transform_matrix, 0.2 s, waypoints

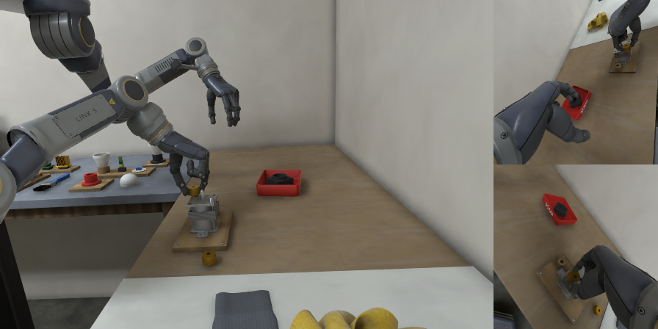R 359 211 97, 0 0 -100, 77 63 0, 9, tips 15 29 124, 15 64 125, 6 44 64, -10 41 57, -22 41 52. L 321 500 206, 0 0 -100, -88 48 0, 74, tips 15 -2 124, 24 -92 126, 6 -91 126, -10 -40 66, -21 -39 59. Base. Camera 692 -389 326, -31 91 -26, 95 30 -6
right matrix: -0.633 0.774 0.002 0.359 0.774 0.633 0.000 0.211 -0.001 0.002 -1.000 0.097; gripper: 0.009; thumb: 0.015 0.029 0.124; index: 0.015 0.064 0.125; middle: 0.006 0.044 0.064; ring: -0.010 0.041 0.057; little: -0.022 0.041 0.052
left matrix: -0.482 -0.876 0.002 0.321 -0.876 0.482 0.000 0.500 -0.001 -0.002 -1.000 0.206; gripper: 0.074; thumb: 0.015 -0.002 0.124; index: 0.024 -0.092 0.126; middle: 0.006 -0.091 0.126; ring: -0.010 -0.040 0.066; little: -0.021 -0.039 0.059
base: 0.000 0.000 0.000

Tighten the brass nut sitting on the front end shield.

right matrix: -0.635 0.772 0.000 0.359 0.772 0.635 -0.003 0.211 -0.002 -0.002 -1.000 0.097; gripper: 0.000; thumb: 0.017 0.040 0.122; index: 0.017 0.056 0.123; middle: 0.006 0.044 0.063; ring: -0.011 0.042 0.056; little: -0.022 0.042 0.050
left matrix: -0.482 -0.876 0.002 0.322 -0.876 0.482 -0.001 0.500 -0.001 -0.002 -1.000 0.206; middle: 0.006 -0.092 0.126
